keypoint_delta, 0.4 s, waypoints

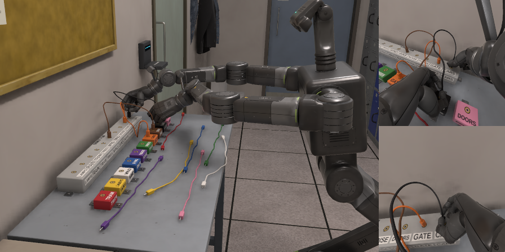R -253 482 1583, -33 74 -58, -87 0 50, 0, tips 18 36 106, 19 57 108, 6 44 74, -10 40 66, -21 39 59. L -133 502 1576, -34 74 58, 86 0 51, 0, tips 19 -37 105, 18 -58 108, 6 -44 74, -10 -40 66, -21 -39 60. Base. Camera 1376, 0 32 95, 100 -1 0

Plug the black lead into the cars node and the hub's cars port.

R499523499500499500500499500t500504497i501492496m500500497r500500496l500500497 L497520500505500502497500497t500491496i502511494m500500497r500500497l501500497 B500500500
